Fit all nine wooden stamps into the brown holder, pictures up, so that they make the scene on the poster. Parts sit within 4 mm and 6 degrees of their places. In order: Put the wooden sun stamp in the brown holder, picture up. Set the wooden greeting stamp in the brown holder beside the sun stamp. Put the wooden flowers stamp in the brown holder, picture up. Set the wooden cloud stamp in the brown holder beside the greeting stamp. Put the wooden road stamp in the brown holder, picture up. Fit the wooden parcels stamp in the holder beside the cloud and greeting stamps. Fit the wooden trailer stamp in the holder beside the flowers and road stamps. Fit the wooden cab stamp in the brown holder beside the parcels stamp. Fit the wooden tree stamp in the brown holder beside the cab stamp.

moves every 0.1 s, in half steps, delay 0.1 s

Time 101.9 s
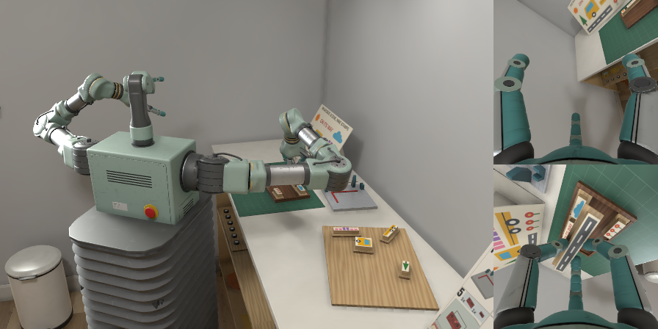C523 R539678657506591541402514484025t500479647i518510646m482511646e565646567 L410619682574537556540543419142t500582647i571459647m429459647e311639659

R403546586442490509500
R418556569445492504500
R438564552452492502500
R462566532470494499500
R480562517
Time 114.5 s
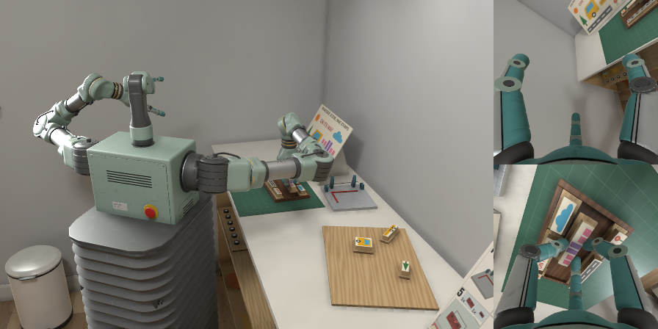C523 R538699662501600499403500474026t500478647i517510646m482511646e556651595 L410619682574537556540543419142t500582647i571459647m429459647e311639659

hold
R500502500498500501500
R498508501496500501500
R499512502
R498514501
R504510499
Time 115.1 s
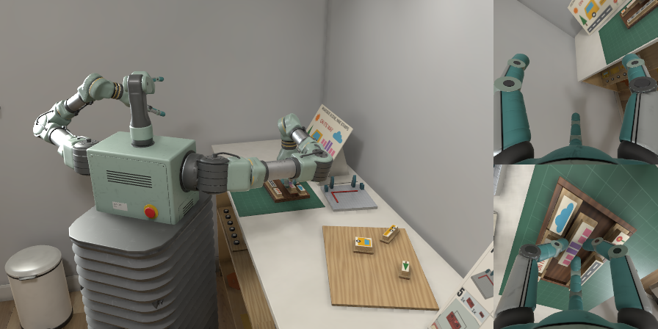C523 R538700662500600497403499474026t500478647i517510646m482511646e555652596 L410619682574537556540543419142t500582647i571459647m429459647e311639659

R508506500
R506502500
R502502499
R498504499
R499504498
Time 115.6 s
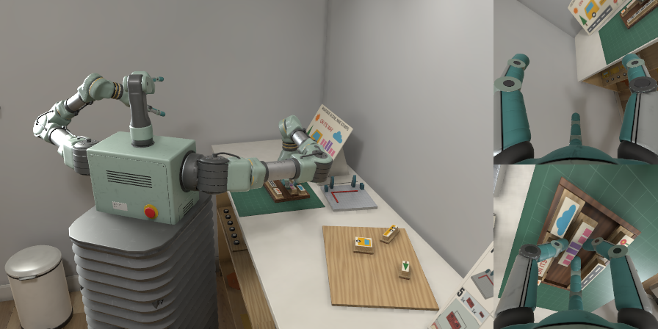C523 R539702663500600497403499474025t500478647i517510646m482511646e555653596 L410619682574537556540543419142t500582647i571459647m429459647e311639659

hold
R502500499
R502500499
hold
hold
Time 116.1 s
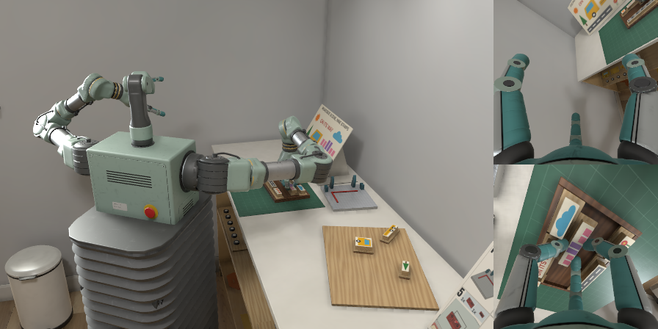C523 R539703663500600497403499475025t500479646i517510646m482511646e555653596 L410619682574537556540543419142t500582647i571459647m429459647e311639659

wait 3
Rt500502500i500499500
Rt500501500i500499500m500499500
Rt500499500i501501500m499501500
Rt500497500i503501500m497501500
Rt500496500i503501500m497501500
Rt500497500
Rt500498500
Rt500498500
R499492498
R499482498m501500500
R501466498502500499500
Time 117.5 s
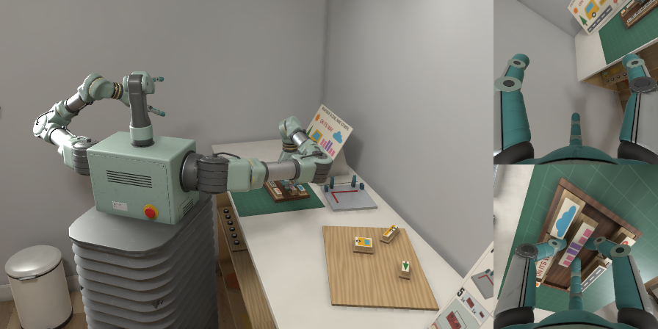C523 R539703663500600497403499474032t500475646i520512647m479513646e555653596 L410619682574537556540543419142t500582647i571459647m429459647e311639659

R505446494508496498500
R511430488517490495500i501501500
R525418478532482488500m499500500
R542416466545476482500t500501500i501501500
R560420455551470474500i501500500
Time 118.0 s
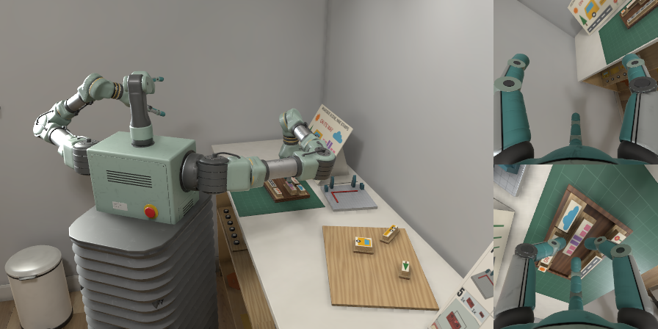C523 R541692662503600505405504470033t500474647i521513647m479512646e558648592 L410619682574537556540543419142t500582647i571459647m429459647e311639659

R574428446553468467500
R584438439549468460500
R591446433545472455500
R595456427539474451500
R598466424534476448500
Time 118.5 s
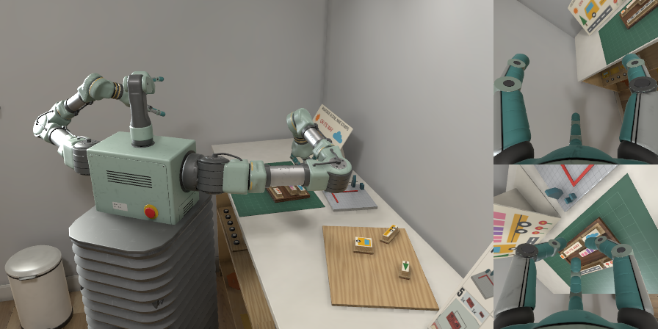C523 R557678652520588542418539458033t500475646i522513647m479513646e565646563 L410619682574537556540543419142t500582647i571459647m429459647e311639659

R601474419525478444500
R602480415518480442500
R604486410508484443500
R605490406498486446500
R605490399486486452500
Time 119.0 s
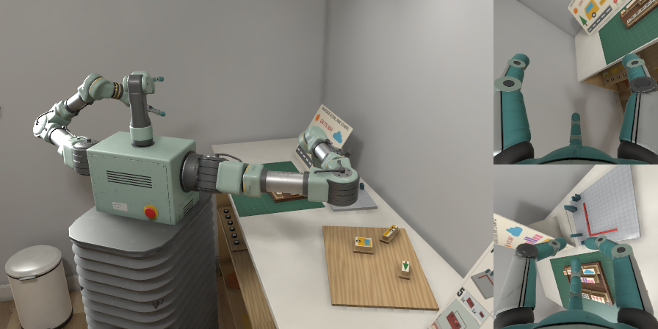C523 R579672636543567561447573457033t500475646i522513647m479513646e562639531 L410619682574537556540543419142t500582647i571459647m429459647e311639659

R606492393473488460500
R601494390460488472500
R594498388451488483500
R584502389444486496500
R571512389443484507500
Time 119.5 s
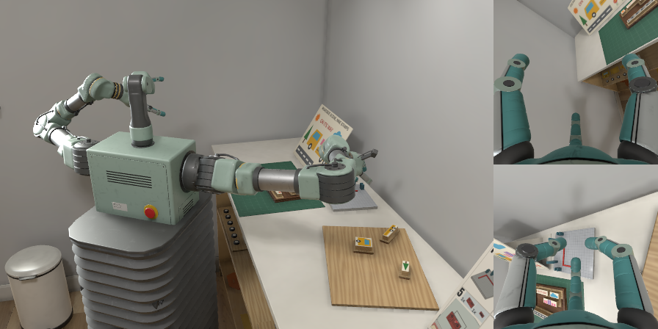C523 R601672614555565553472573438033t500475646i522513647m479513646e555628514 L410619682574537556540543419142t500582647i571459647m429459647e312639659

R557522391443484517500
R543532393444482527500e502480512
R532544398446480535500e512494526
R524554405449478540500
R517562418453478545500
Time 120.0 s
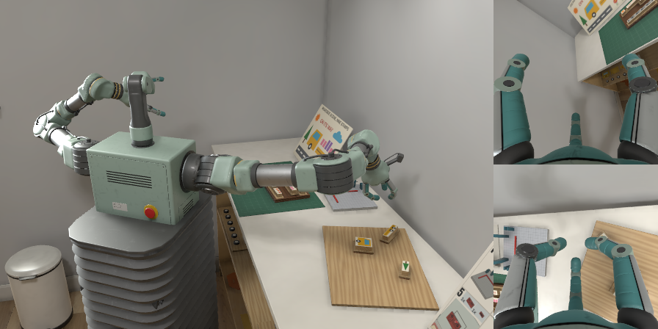C523 R613678591540588527474539412033t500475646i522513647m479513646e554622514 L410619682574537556540543419142t500582647i571459647m429459647e312639659

R511566432459478546500
R507564454467480541500
R503556470475482535500
R501546483483486526500
R497536489489490518500
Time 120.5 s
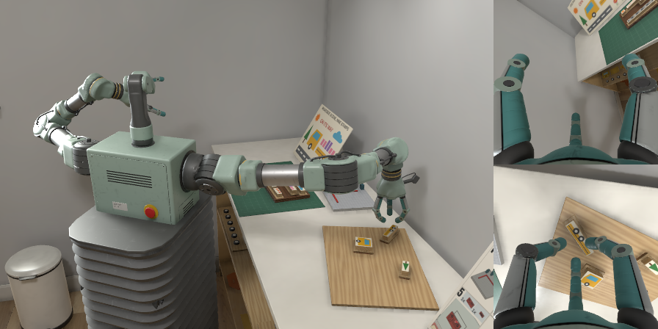C523 R615691578508600505481506402033t500475646i522513647m479513646e560628525 L410619682574537556540543419142t500582647i571459647m429459647e311639659

R496526493
R495518497
R498508499
hold
hold
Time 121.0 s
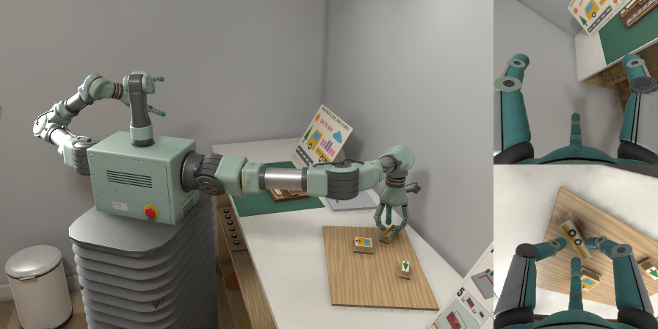C523 R615698576500600500485500401033t500475646i522513647m479513646e562634529 L410619682574537556540543419142t500582647i571459647m429459647e311639659

hold
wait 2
R495496497
hold
R495496497
hold
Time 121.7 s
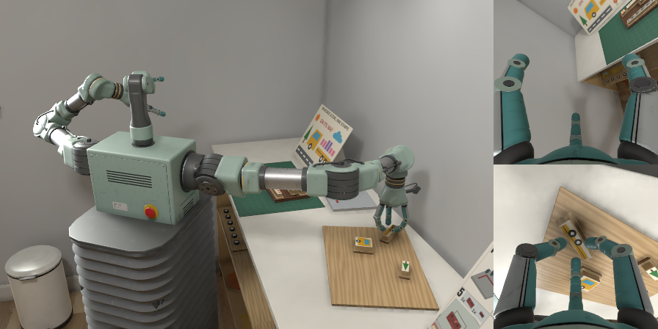C523 R614698576500600500485500401033t500475646i522513647m479513646e562634529 L410619682574537556540543419142t500582647i571459647m429459647e311639659

hold
R493502498t500496500i503502500m496502500
R493510498
R493516498
R495518497
R496514499
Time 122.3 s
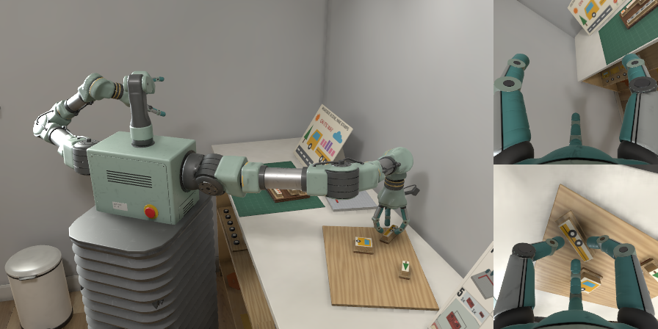C523 R614700576500600500485500401041t500471647i524514647m475514646e562634529 L410619682574537556540543419142t500582647i571459647m429459647e311639659

R496508499
hold
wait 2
Rt500505500i496497500m503498500
hold
Rt500505500i496497500m503498500
